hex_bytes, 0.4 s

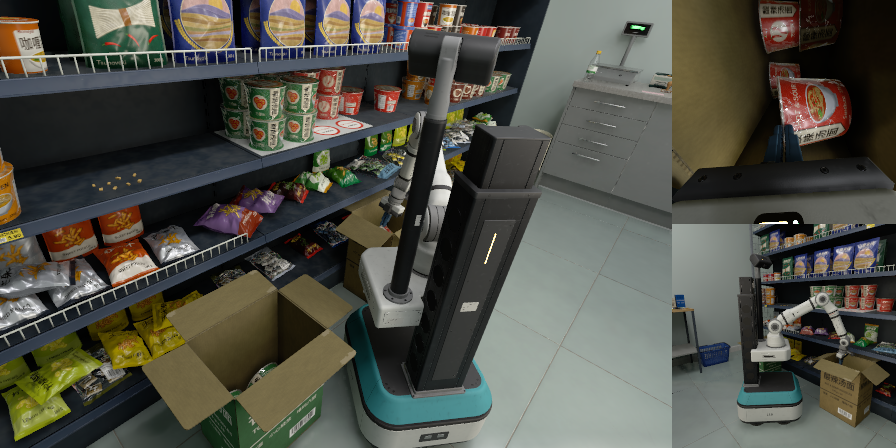R 299 916 1529, -27 96 -4, 72 17 -67, 3. Base. Camera 1330, 4 52 85, 100 -8 0

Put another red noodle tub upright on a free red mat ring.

7156D52FDA16884794FFF800800800
